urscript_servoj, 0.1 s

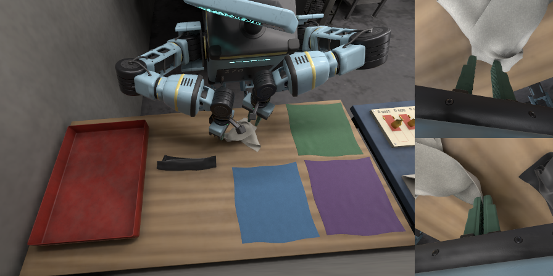R joints 143 38 -104 115 -76 83 18, 454 -149 909, 0 0 -100, 83 -56 0, 3. L joints 151 12 -108 112 -67 70 51, 392 -4 907, 0 -1 -100, -66 -75 0, 24. Torso joints 325. Base. Camera 863 -209 1597, -51 0 -86, 7 100 -4
servoj([2.4973, 0.6670, -1.8106, 2.0088, -1.3210, 1.4454, 0.3128]) # right
rq_move(249) # right
servoj([2.6401, 0.2020, -1.8816, 1.9566, -1.1720, 1.2165, 0.8836]) # left
rq_move(200) # left
set_torso([0.325])
set_base([0.000, 0.000, 0.0000])

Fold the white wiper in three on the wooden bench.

servoj([2.4973, 0.6665, -1.8105, 2.0084, -1.3210, 1.4457, 0.3119]) # right
rq_move(244) # right
servoj([2.6409, 0.2018, -1.8819, 1.9565, -1.1723, 1.2173, 0.8834]) # left
